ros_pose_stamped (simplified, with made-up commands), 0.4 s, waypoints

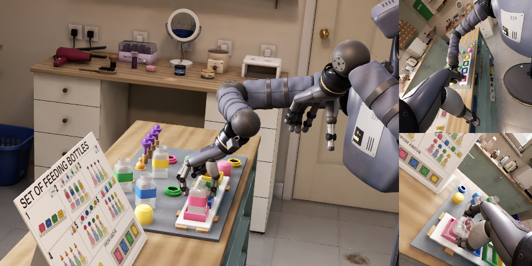R 536 -87 95, 0 -1 -100, 90 -43 0, 47, tips 15 15 124, 24 76 125, 7 76 125, -10 43 56, -22 42 51. L 370 200 342, 0 0 -100, -9 100 0, 96, tips 15 12 123, 21 -106 124, 4 -106 125, -13 -107 122, -28 -104 102. Camera 1022 1429 784, -29 -91 -32, -96 28 7
right_pose: {position: {x: 0.5363, y: -0.0869, z: 0.0947}, orientation: {x: 0.846, y: 0.533, z: -0.001, w: 0.003}}
right_gripper: {position: 0.0465}
right_thumb: {thumb_x: 0.0153, thumb_y: 0.0149, thumb_z: 0.1244}
right_index: {index_x: 0.0239, index_y: 0.0765, index_z: 0.1254}
right_middle: {middle_x: 0.0066, middle_y: 0.0763, middle_z: 0.1252}
right_ring: {ring_x: -0.0100, ring_y: 0.0433, ring_z: 0.0556}
right_little: {little_x: -0.0218, little_y: 0.0419, little_z: 0.0512}
left_pose: {position: {x: 0.3703, y: 0.1999, z: 0.3418}, orientation: {x: -0.044, y: 0.999, z: -0.001, w: 0.002}}
left_gripper: {position: 0.0960}
left_thumb: {thumb_x: 0.0151, thumb_y: 0.0120, thumb_z: 0.1231}
left_index: {index_x: 0.0211, index_y: -0.1057, index_z: 0.1242}
left_middle: {middle_x: 0.0040, middle_y: -0.1062, middle_z: 0.1253}
left_ring: {ring_x: -0.0125, ring_y: -0.1069, ring_z: 0.1216}
left_little: {little_x: -0.0281, little_y: -0.1044, little_z: 0.1022}

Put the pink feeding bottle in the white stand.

right_pose: {position: {x: 0.5475, y: -0.0964, z: 0.1425}, orientation: {x: 0.834, y: 0.552, z: 0.000, w: 0.003}}
right_gripper: {position: 0.0620}
right_thumb: {thumb_x: 0.0153, thumb_y: 0.0077, thumb_z: 0.1244}
right_index: {index_x: 0.0239, index_y: 0.0842, index_z: 0.1254}
right_middle: {middle_x: 0.0066, middle_y: 0.0847, middle_z: 0.1253}
right_ring: {ring_x: -0.0100, ring_y: 0.0406, ring_z: 0.0604}
right_little: {little_x: -0.0209, little_y: 0.0393, little_z: 0.0548}
left_pose: {position: {x: 0.3703, y: 0.1999, z: 0.3419}, orientation: {x: -0.044, y: 0.999, z: -0.001, w: 0.002}}
